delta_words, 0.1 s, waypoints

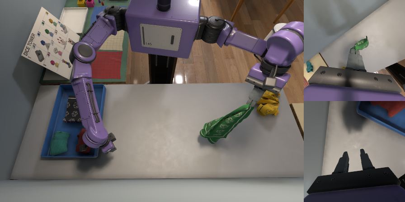R -215 829 134, 6 100 -2, -54 5 84, 37. L 338 504 229, -3 93 -37, -72 24 65, 2. Base. Camera 1757, -1 91 42, 100 1 0

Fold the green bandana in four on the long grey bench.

R down 1 cw 1 L left 20 down 1 near 14 cw 2 B497500509
